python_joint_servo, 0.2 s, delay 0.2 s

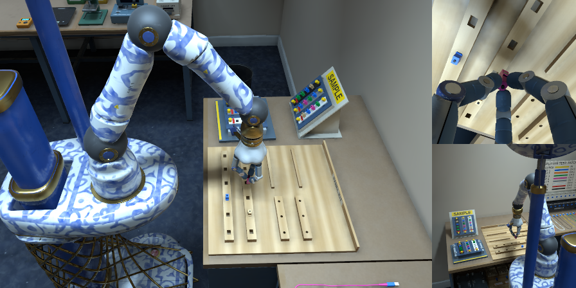R joints -18 22 -17 120 9 39 -5, 449 26 99, 1 0 -100, 100 1 1, 9, tips 0 -11 147, 11 6 147, -13 7 147. Torso joints 535. Base. Camera 349 -694 962, 0 70 -71, 100 -1 -1
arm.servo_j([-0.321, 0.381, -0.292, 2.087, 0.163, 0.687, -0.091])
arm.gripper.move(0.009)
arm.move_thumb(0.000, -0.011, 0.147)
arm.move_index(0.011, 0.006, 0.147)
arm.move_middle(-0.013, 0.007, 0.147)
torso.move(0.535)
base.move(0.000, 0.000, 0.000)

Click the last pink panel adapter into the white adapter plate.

arm.servo_j([-0.515, 0.409, -0.249, 1.986, 0.135, 0.747, 0.159])
arm.gripper.move(0.000)
arm.move_thumb(0.000, -0.006, 0.144)
arm.move_index(0.003, 0.002, 0.143)
arm.move_middle(-0.005, 0.004, 0.143)
